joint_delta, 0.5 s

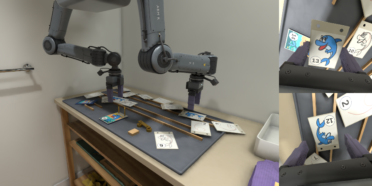R joints 0 2 13 89 -67 -88 -47, 391 -265 80, 0 0 -100, -98 -19 0, 94. L joints -16 27 -61 116 23 -85 -32, 147 70 90, 1 0 -100, 96 28 1, 79. Torso joints 622. Base. Camera -378 -634 372, 68 68 -28, 71 -71 1

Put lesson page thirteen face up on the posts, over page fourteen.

L525494487490340491323492 B500500500
